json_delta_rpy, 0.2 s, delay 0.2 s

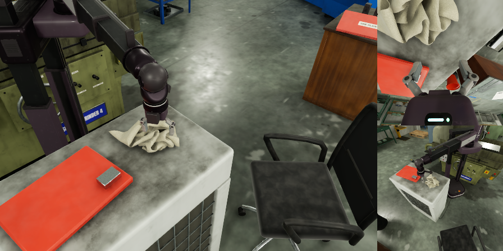R 459 -765 111, 1 0 -100, 97 -26 1, 70. Camera 508 -1413 730, 5 74 -68, 100 -6 1

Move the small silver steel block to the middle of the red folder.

{"arm": {"position": {"x": -38.4, "y": -30.2, "z": -0.1}, "rotation": {"roll": 0.2, "pitch": -0.1, "yaw": -7.5}}}
